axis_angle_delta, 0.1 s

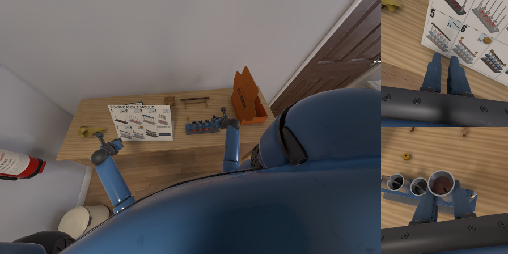R 497 -379 950, 70 5 -72, 7 -100 0, 27. L 550 276 1013, 70 -6 -71, -8 -100 0, 16. Base. Camera 92 -25 1739, 46 -18 -87, -37 -93 0

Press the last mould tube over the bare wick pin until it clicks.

right position: -0.1 0.0 -1.3; gripper: 0.0
left position: 0.0 0.0 0.0
base: 0.0 0.0 0.0
